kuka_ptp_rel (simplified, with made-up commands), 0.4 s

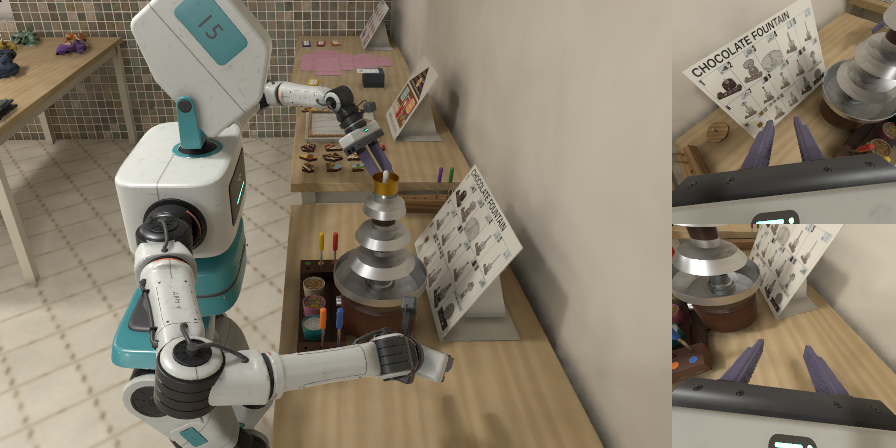R joints 86 74 -98 97 -50 43 -59, 530 -265 136, 39 66 -64, 87 -50 0, 74. L joints 113 78 -101 119 -84 57 5, 500 260 247, 51 -39 -77, -60 -80 1, 36. Torso joints 331. Base. Camera 336 -1056 910, 1 86 -51, 100 -2 0

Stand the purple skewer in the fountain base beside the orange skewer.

L: PTP_REL {A1 -0.45, A2 -0.27, A3 -4.34, A4 -12.84, A5 -1.29, A6 -4.90, A7 -3.17}
